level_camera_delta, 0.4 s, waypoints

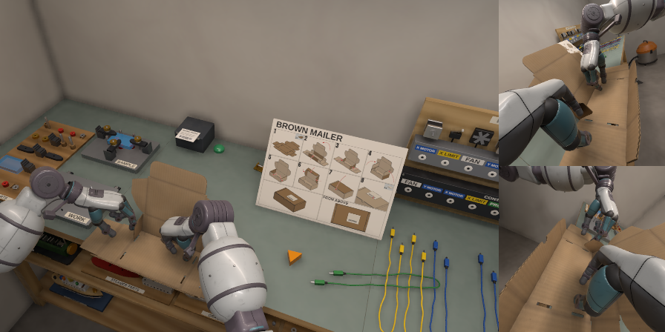R -176 987 690, 0 100 0, -84 0 54, 12, tips 21 34 152, 24 79 153, 9 54 91. L -356 959 753, 24 97 -8, -94 21 -27, 23, tips 22 -28 154, 22 -88 154, 9 -54 93. Base. Camera 1009, 2 68 74, 100 -3 0

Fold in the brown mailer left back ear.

R500515499499501500510t500494501i499508502m500500499 L533509501513530508501t500499500i499500501m500500499 B500500500
